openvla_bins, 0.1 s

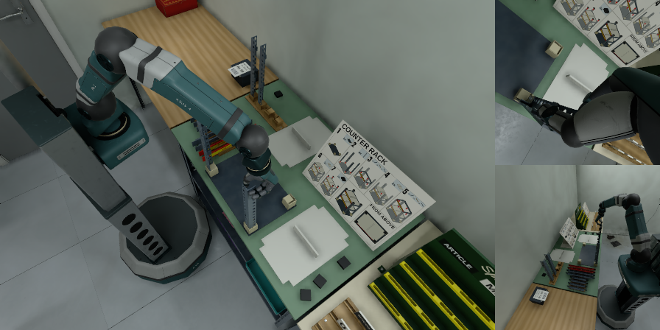R 18 91 834, -40 73 55, 83 4 55, 0, tips 55 38 114, 20 37 112, 5 41 112. Base. Camera 1908, 0 -54 -84

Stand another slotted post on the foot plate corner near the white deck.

128 128 128 128 128 128 9 129 127 128 128 128 128 128 128 128 128 128 128
